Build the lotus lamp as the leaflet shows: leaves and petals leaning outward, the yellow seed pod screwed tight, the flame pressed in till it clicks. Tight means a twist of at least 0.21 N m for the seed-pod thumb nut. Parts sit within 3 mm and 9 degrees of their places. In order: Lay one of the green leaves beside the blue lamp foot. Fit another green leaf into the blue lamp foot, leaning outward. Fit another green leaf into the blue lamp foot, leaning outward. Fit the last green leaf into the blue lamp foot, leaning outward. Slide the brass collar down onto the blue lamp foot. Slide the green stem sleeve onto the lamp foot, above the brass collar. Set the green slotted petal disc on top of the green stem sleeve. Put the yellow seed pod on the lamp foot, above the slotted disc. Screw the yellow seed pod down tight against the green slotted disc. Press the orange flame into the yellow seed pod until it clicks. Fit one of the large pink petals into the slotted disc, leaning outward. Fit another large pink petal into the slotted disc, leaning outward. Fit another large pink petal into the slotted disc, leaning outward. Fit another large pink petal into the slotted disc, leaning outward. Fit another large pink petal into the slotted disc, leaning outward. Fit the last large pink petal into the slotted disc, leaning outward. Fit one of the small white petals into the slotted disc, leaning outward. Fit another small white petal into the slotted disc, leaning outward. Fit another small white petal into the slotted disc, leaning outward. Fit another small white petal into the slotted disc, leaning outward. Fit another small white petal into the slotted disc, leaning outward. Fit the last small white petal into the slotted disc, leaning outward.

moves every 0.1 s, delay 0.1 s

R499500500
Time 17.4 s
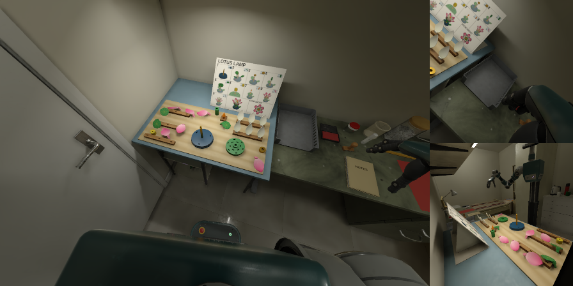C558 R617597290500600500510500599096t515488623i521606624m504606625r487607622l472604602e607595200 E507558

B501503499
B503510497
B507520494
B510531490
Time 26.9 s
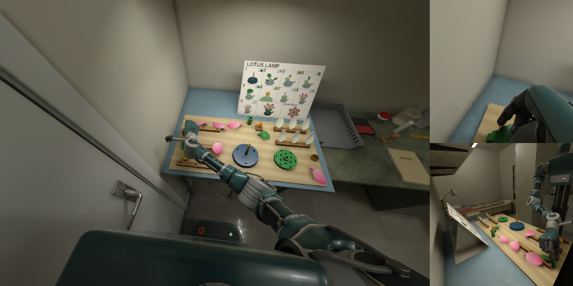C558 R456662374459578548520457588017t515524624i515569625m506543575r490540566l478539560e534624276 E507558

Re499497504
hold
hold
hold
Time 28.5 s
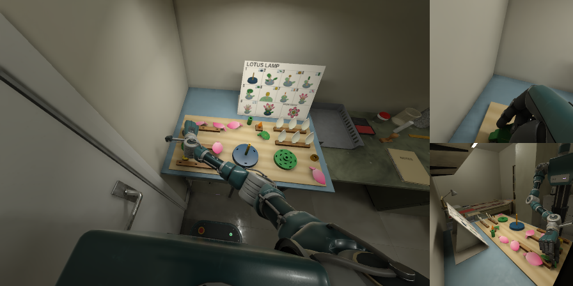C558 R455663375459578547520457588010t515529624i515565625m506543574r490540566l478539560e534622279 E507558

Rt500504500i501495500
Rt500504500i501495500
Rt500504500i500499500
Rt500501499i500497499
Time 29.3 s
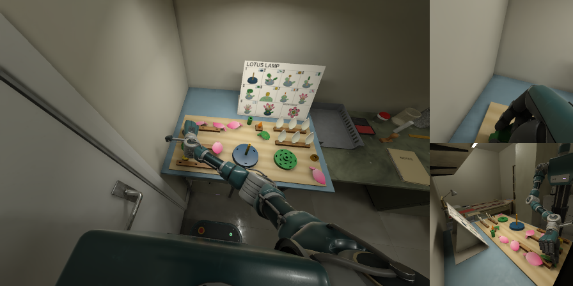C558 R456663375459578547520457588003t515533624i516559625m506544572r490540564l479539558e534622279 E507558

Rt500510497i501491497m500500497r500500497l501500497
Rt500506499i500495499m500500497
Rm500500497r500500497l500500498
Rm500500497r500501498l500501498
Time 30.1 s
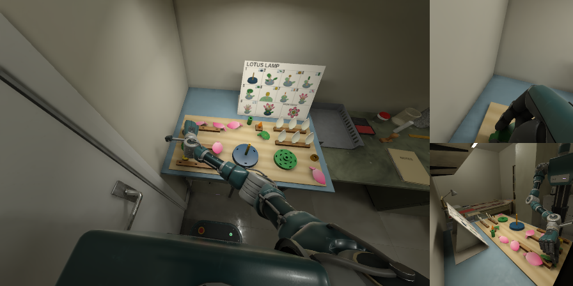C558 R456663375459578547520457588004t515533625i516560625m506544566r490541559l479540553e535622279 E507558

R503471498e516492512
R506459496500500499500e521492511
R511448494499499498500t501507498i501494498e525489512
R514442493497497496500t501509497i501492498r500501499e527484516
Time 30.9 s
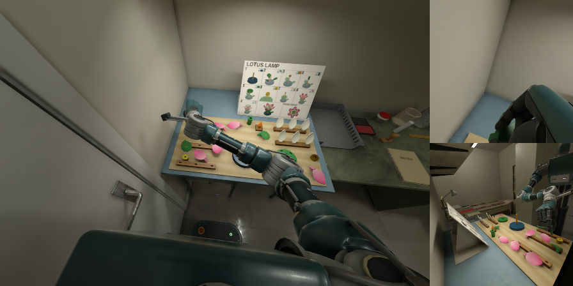C558 R466625370465585539510462592004t515534624i516560626m506545564r490543557l478541552e553611291 E507558

R548481481493493489500t502512496m500500499l500500499e543486497
R555491478493493490500e550487490
R559496477494494489500e554484486
R560499477494494489500e554481482
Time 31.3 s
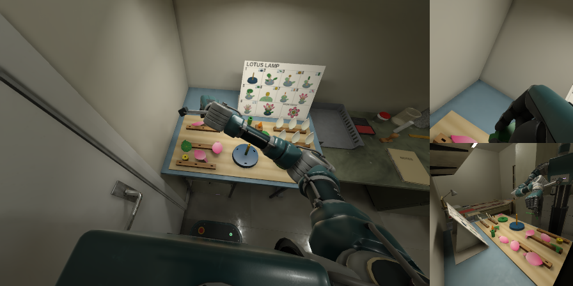C558 R487618362475593528495470595003t515534624i516559626m506545563r489543556l478542551e571604291 E507558

R560500477494493489500e553479477
R559499477495493489500e551476474
R559499476495493488500
R558502477495493488500
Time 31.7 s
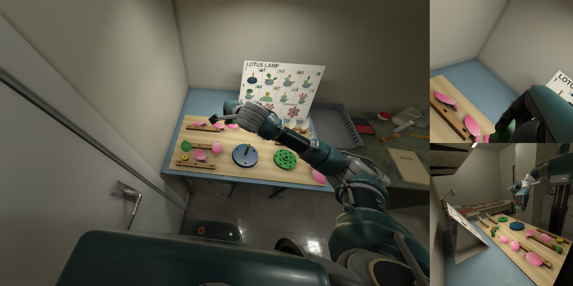C558 R513618352489597519482479596003t515534624i516559626m506545563r489543556l478542551e593595281 E507558

R554508479495493488500
R548519481495494489500
R538534484496494489500
R529546488497494489500
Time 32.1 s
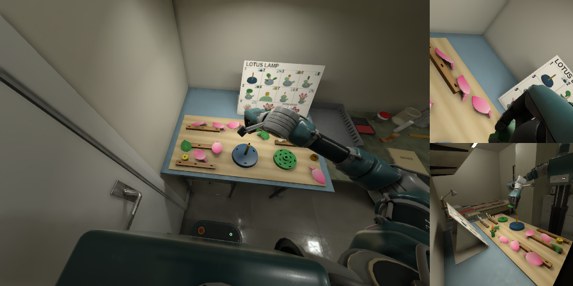C558 R536624343504599513470489595003t515534624i516559626m506545563r489543556l478542551e608586268 E507558

R523554490498495491500e506504482
R518554492498497494500e503507485
R512548493e500509488
R507538495
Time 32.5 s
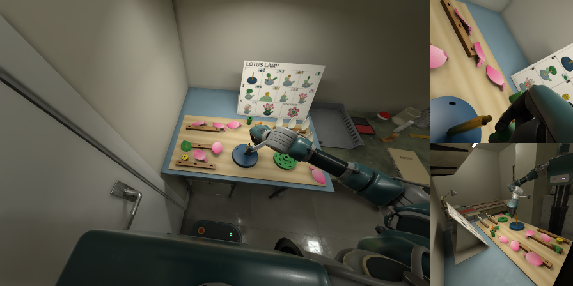C558 R546647339514599510463496593003t515534624i516559626m506545563r489543556l478542551e612588260 E507558

R503524497
R500513499
hold
hold
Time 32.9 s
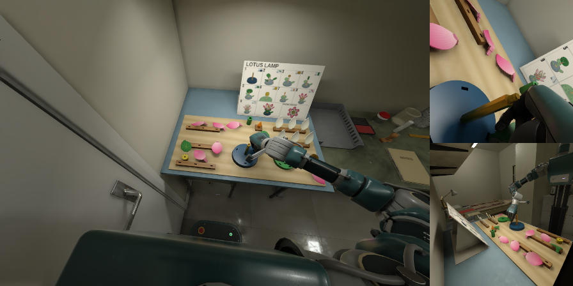C558 R548656339514599510463496593003t515534624i516559626m506545563r489543556l478542551e611592257 E507558

hold
hold
hold
R498499499
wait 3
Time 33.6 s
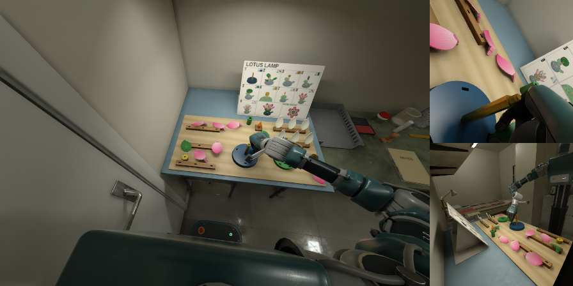C558 R548656339514599510463496593003t515534624i516559626m506545563r489543556l478542551e611592257 E507558

R498500502499501500500
R498501504498503501500
R498502503
R499503501
R499504499
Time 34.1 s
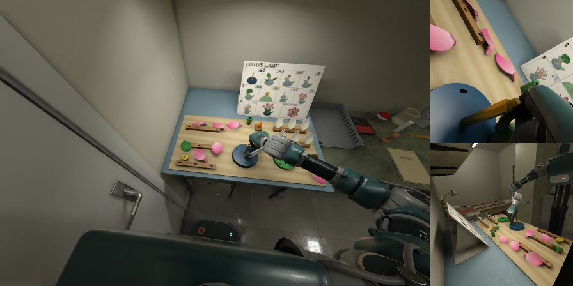C558 R547657340513599507466498594003t515534624i516559626m506545563r489543556l478542551e610593259 E507558

R499504499
R499503499
hold
hold
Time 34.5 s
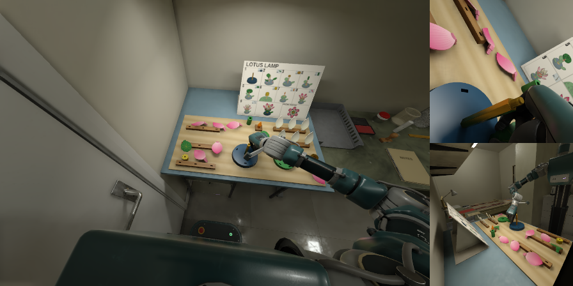C558 R547658340513599508466497594003t515534624i516559625m506545563r489543556l478542551e609593259 E507558

R500499499
R500496499t501511497i502490496
R500494499499503500500t500506498r500501499
R499496498498505500500t498495502i499505502m500499511r501497510l501498509
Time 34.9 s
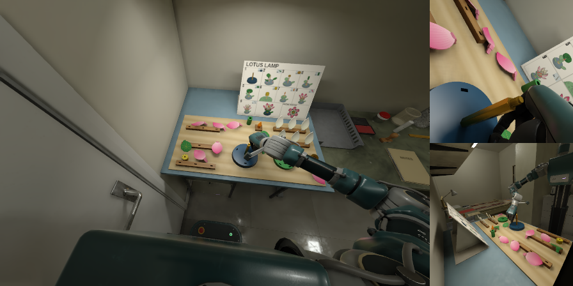C558 R547657340513599507466497594000t516541622i517552623m506545563r489543556l478542551e609593259 E507558

R498500499499504500500t499498502i499502502
R499502500t499499502
R500504499t500503501i500497501m500500503l500500502
R499505499500500500500t500505500i501496500
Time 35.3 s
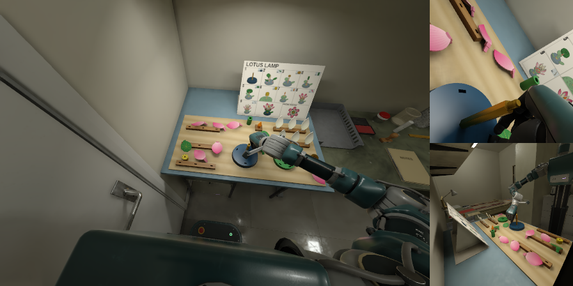C558 R547657340513599505471499596000t515538624i516555625m506544573r490540566l479539559e609594259 E507558

Rt500504499
Rt501509497i502491497m500500498r500501498l500500498
Rt500506498i500495498m500500497r500500497l501500497
R499497499t500504499i500496499l501500498
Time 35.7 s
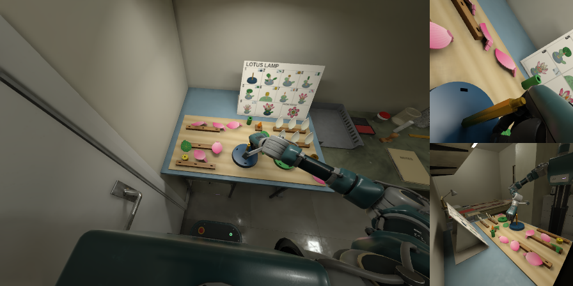C558 R547659340513599505471499596000t515541624i517553626m506544574r490540566l478539559e608594259 E507558

R499489499t500497500i499503500m500499500r500499500
R498477499t500487500i499512500m500500502r500500502l500500502
R497462499t500484500i498518500
R495450499t500487500m500501502
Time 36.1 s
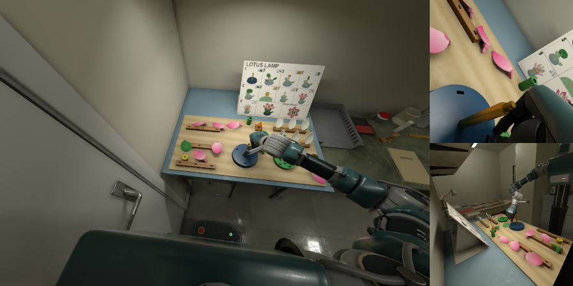C558 R547654340513599505471499596000t515537624i516555627m506543573r491539565l479539558e609593259 E507558

R492441499500501501500i500507499
R487440499499503502500i500501499e502482515
R478443500499508505500e496487522
R468451502499514509500
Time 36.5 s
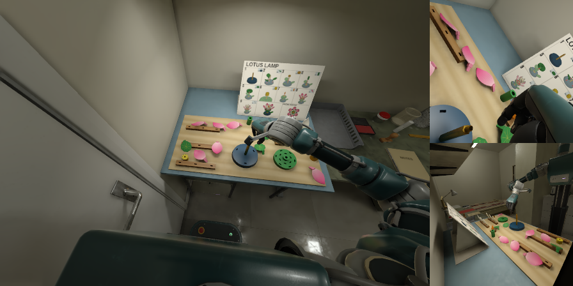C558 R544631340512599505473499596017t515525624i515569625m506544575r491540566l479539559e611585263 E507558

R457464502499520514500
R449477503500525517500
R442489503502527518500
R438497502504527518500
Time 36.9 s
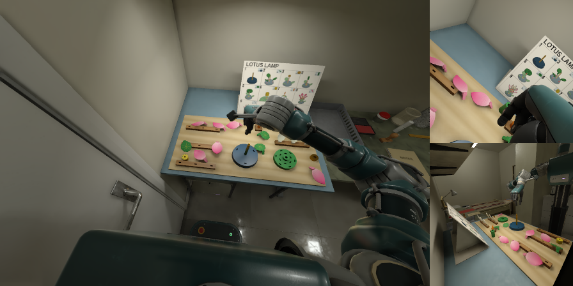C558 R527615341494600503500497600017t515524624i515569625m506544575r491540566l479539559e601589277 E507558

R436501501506527517500e443530528
R436501501508528517500e437528524
R436501501509528516500e432527519
R437504501511527515500e429525512
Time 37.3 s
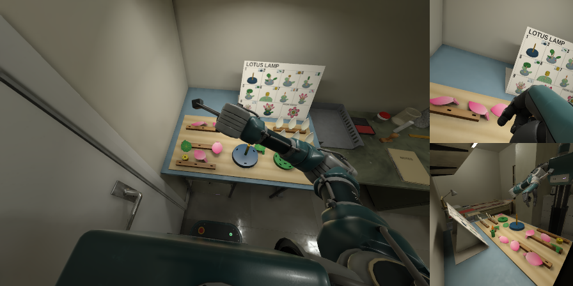C558 R500614342472594518541495591017t515524624i515569625m506544575r491540566l479539559e577602289 E507558

R440511500513527514500e430523503
R446521499513526512500e436522494
R455534499513524510500e447520487
R466545498512519508500e461516485
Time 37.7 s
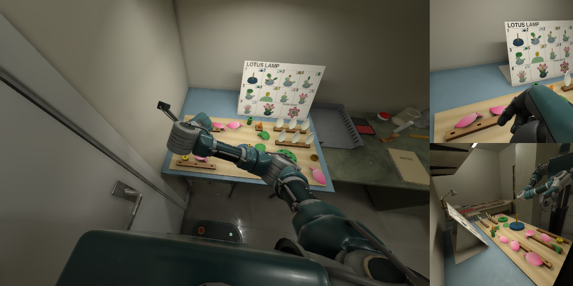C558 R475618344466582545574494567017t515524624i515569625m506544575r491540566l479539559e548612291 E507558

R477553496508513505500e475515483
R486556495505507503500e485515482
R493553493e494514482
R498544492e500511485
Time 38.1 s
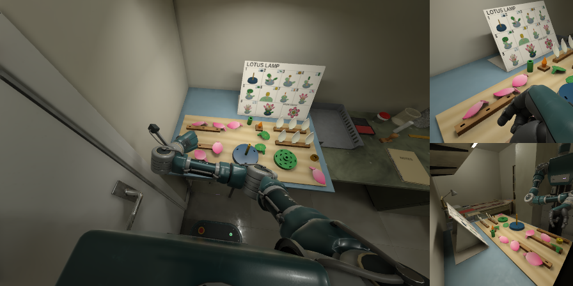C558 R464639343471573562587493549017t515524624i515569625m506544575r491540566l479539559e535619284 E507558

R501531493e501508490
R501519495e501505494
hold
R500502499
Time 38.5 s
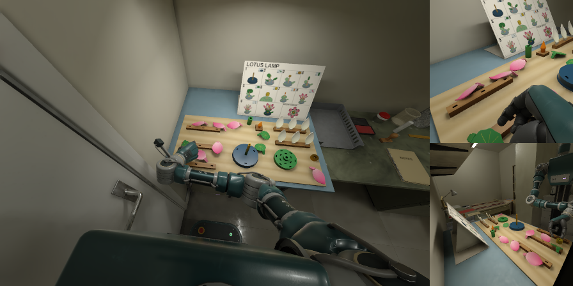C558 R464654341471572562587493548017t515524624i515569625m506544575r491540566l479539559e535622279 E507558

hold
hold
hold
R497501504
R493504510
